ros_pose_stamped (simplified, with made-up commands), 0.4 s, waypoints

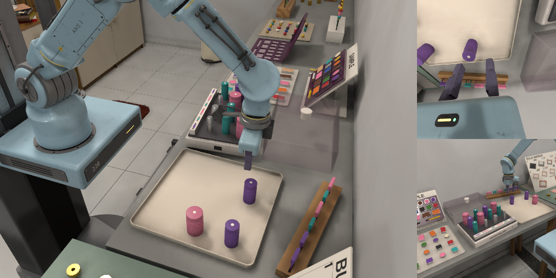R 585 42 121, -1 0 -100, -7 100 0, 41. Camera 692 -574 633, -26 75 -61, 94 33 0
pose: {position: {x: 0.5850, y: 0.0423, z: 0.1210}, orientation: {x: 0.034, y: -0.999, z: -0.001, w: 0.003}}
gripper: {position: 0.0414}

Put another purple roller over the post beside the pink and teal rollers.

pose: {position: {x: 0.5976, y: 0.0170, z: 0.0869}, orientation: {x: 0.034, y: -0.999, z: 0.001, w: 0.002}}
